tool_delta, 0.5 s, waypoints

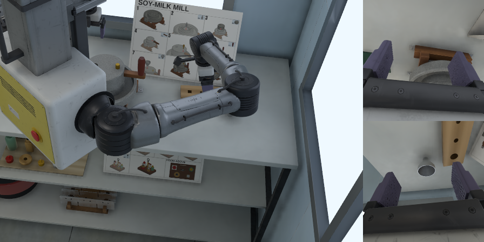R 198 1233 1285, 21 98 -1, 1 0 100, 86. L -254 1224 1513, 0 100 0, 100 0 -8, 94. Base. Camera 2197, 6 75 66, 100 -8 0

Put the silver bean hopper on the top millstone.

R428499598502524528500 L500500500 B500500500
